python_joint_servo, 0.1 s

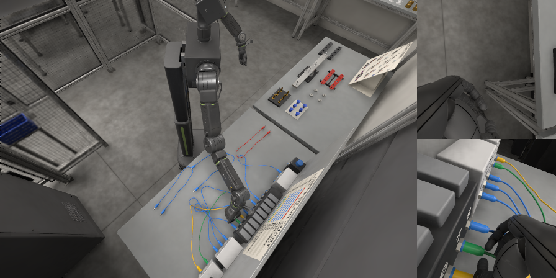R joints 5 34 57 55 -9 -70 95, 232 -753 53, 38 -13 -91, -79 -55 -25, 6, tips 14 26 91, 15 52 91, 5 36 60, -8 34 52, -18 33 48. L joints 56 86 -100 100 129 -32 62, 375 343 135, 9 -93 -36, -29 -37 88, 9, tips 14 -24 90, 15 -55 91, 6 -36 62, -8 -34 55, -18 -33 50. Torso joints 932. Base. Camera 59 -843 1160, 2 46 -89, 100 0 2
right.servo_j([0.093, 0.601, 0.995, 0.965, -0.150, -1.216, 1.658])
right.gripper.move(0.006)
right.move_thumb(0.014, 0.026, 0.091)
right.move_index(0.015, 0.052, 0.091)
right.move_middle(0.005, 0.036, 0.060)
right.move_ring(-0.008, 0.034, 0.052)
right.move_little(-0.018, 0.033, 0.048)
left.servo_j([0.976, 1.505, -1.738, 1.751, 2.246, -0.560, 1.079])
left.gripper.move(0.009)
left.move_thumb(0.014, -0.024, 0.090)
left.move_index(0.015, -0.055, 0.091)
left.move_middle(0.006, -0.036, 0.062)
left.move_ring(-0.008, -0.034, 0.055)
left.move_little(-0.018, -0.033, 0.050)
torso.move(0.932)
base.move(0.000, 0.000, 0.000)

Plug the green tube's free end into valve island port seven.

right.servo_j([0.045, 0.565, 1.008, 1.105, -0.145, -1.294, 1.628])
right.gripper.move(0.012)
right.move_thumb(0.014, 0.023, 0.090)
right.move_index(0.014, 0.059, 0.091)
right.move_middle(0.005, 0.036, 0.062)
right.move_ring(-0.008, 0.034, 0.054)
right.move_little(-0.017, 0.033, 0.049)
left.servo_j([0.976, 1.508, -1.738, 1.753, 2.246, -0.558, 1.077])
left.gripper.move(0.010)
left.move_ring(-0.009, -0.034, 0.056)
